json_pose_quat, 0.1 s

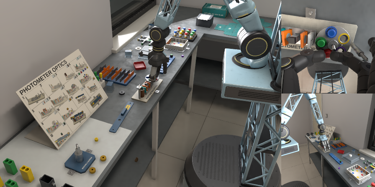R 526 -14 53, 7 -2 -100, -10 -100 1, 8, tips 0 -18 158, 30 96 176, 0 14 160, -30 95 176. Base. Camera 255 1297 888, 22 -79 -58, -97 -25 -1
{"arm": {"position": [0.526, -0.014, 0.053], "rotation": [0.007, 0.998, -0.048, 0.034], "gripper": 0.008, "thumb": [0.000, -0.018, 0.158], "index": [0.030, 0.096, 0.176], "middle": [0.000, 0.014, 0.160], "ring": [-0.030, 0.095, 0.176]}, "base": [0.000, 0.000, 0.000]}

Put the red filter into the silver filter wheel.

{"arm": {"gripper": 0.009, "thumb": [0.000, -0.019, 0.158], "middle": [0.000, 0.015, 0.160]}, "base": [0.000, 0.000, -0.001]}
